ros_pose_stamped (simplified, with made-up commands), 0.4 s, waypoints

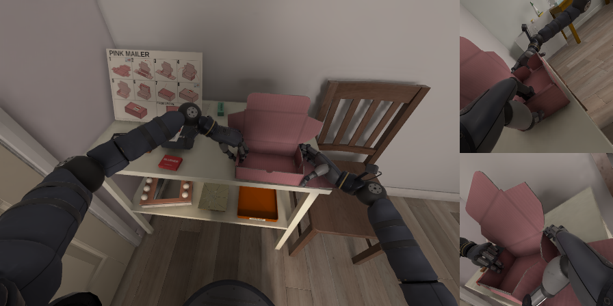R 541 -178 802, 1 98 -17, 100 1 7, 96, tips 15 -34 108, 21 128 108, 4 129 109, -12 129 106, -31 126 82. L 547 27 797, 0 -26 -97, 6 96 -26, 6, tips 16 -41 124, 23 -61 126, 6 -61 126, -10 -45 58, -22 -42 51. Base. Head 6 47. Camera 125 8 1273, 68 7 -73, 10 -99 0
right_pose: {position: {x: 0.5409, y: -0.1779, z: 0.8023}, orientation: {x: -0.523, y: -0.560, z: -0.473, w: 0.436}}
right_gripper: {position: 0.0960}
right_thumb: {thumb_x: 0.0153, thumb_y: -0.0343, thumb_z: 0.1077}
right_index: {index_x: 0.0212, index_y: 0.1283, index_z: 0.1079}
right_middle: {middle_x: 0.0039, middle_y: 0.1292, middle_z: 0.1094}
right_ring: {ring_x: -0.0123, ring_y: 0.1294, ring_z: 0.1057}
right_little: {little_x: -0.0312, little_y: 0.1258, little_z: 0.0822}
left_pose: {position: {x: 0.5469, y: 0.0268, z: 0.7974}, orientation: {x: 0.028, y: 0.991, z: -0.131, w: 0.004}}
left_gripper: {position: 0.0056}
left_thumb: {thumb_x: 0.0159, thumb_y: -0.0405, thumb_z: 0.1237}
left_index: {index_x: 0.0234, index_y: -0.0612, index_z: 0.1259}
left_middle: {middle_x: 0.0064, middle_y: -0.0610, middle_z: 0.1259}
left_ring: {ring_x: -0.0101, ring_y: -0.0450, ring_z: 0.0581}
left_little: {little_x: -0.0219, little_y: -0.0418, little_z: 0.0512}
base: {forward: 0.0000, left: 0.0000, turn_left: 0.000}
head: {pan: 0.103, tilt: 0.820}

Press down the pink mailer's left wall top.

right_pose: {position: {x: 0.5457, y: -0.1773, z: 0.7975}, orientation: {x: -0.524, y: -0.551, z: -0.475, w: 0.443}}
right_thumb: {thumb_x: 0.0154, thumb_y: -0.0343, thumb_z: 0.1079}
right_index: {index_x: 0.0212, index_y: 0.1289, index_z: 0.1078}
right_middle: {middle_x: 0.0039, middle_y: 0.1287, middle_z: 0.1098}
right_ring: {ring_x: -0.0120, ring_y: 0.1299, ring_z: 0.1052}
right_little: {little_x: -0.0322, little_y: 0.1277, little_z: 0.0784}
left_pose: {position: {x: 0.5448, y: 0.0226, z: 0.7973}, orientation: {x: 0.021, y: 0.993, z: -0.120, w: -0.011}}
left_gripper: {position: 0.0199}
left_thumb: {thumb_x: 0.0158, thumb_y: -0.0302, thumb_z: 0.1237}
left_index: {index_x: 0.0236, index_y: -0.0685, index_z: 0.1259}
left_middle: {middle_x: 0.0060, middle_y: -0.0684, middle_z: 0.1260}
left_ring: {ring_x: -0.0103, ring_y: -0.0443, ring_z: 0.0593}
left_little: {little_x: -0.0214, little_y: -0.0412, little_z: 0.0513}
head: {pan: 0.102, tilt: 0.820}
